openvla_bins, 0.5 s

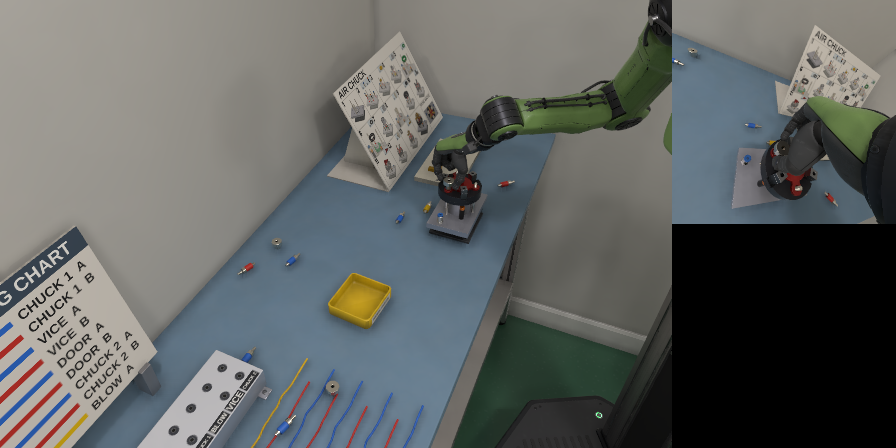R 256 -100 1243, 5 77 64, -59 -49 64, 17, tips 15 25 124, 17 70 125, 7 45 74, -10 41 67. Base. Camera 898, -7 -76 -65

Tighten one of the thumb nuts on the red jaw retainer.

128 128 128 128 128 128 0 124 140 128 133 116 127 128 128 128 128 128 128 128 128 128
